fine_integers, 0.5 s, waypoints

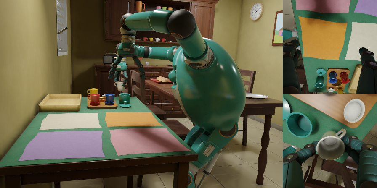R 477 -200 899, 1 -1 -100, 70 -72 1, 43, tips 0 -30 145, 12 29 147, -12 31 147. L 393 298 1002, 0 0 -100, 96 26 0, 126, tips 0 75 145, 12 -74 147, -12 -74 147. Base. Camera 302 1339 1105, 2 -98 -17, -100 -3 4
47719,-19992,89865,28977,11800,44,4274,0,-2998,14503,1152,2869,14651,-1151,3103,14661,39310,29834,100163,19039,24947,20,12610,0,7514,14544,1151,-7407,14654,-1152,-7407,14654,0,0,0

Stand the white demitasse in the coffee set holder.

54050,-20682,89966,31229,2534,107,2831,0,-1728,14205,1151,2036,14497,-1151,1939,14430,39318,29805,100174,19040,24944,19,12610,0,7514,14544,1151,-7407,14654,-1152,-7407,14654,-1,7,0
